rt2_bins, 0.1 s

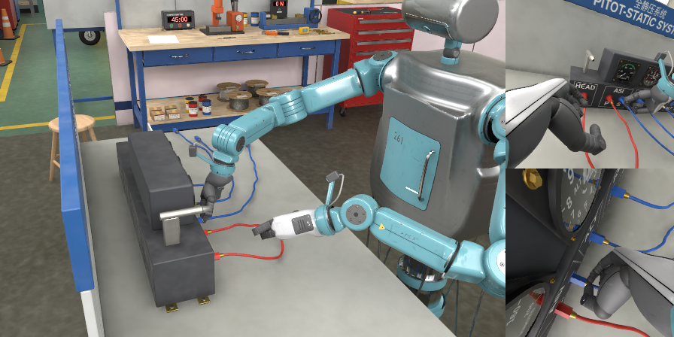R 650 -101 53, 38 65 -66, -3 -70 -71, 0, tips 16 37 106, 19 55 108, 7 45 63. L 540 60 118, 15 -81 -57, -98 -18 0, 24, tips 17 -20 106, 16 -74 107, 6 -43 75. Base. Camera 906 888 710, -33 -84 -44, -93 35 2

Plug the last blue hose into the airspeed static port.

0 128 128 128 128 128 128 255 128 128 128 128 128 128 128 128 128 128 128 128 128 128 128 191 128 128 128 128 128 128 128 128 128 128 128 128
